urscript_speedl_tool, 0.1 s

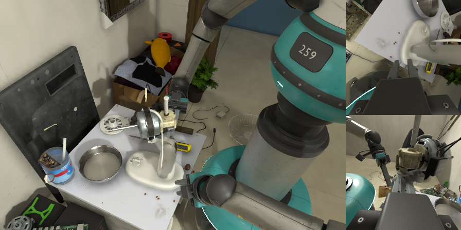R 20 541 484, -17 6 -98, -99 0 17, 8. L 59 646 350, -33 82 46, -21 -54 81, 20. Camera 752, 4 70 72, 100 -6 0

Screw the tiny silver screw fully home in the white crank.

speedl(in_tool([0.000, -0.001, 0.000, 0.32, 0.01, -0.02]), a=5) # right
rq_move(255) # right
speedl(in_tool([0.000, 0.000, 0.000, 0.00, 0.00, 0.00]), a=5) # left
rq_move(192) # left
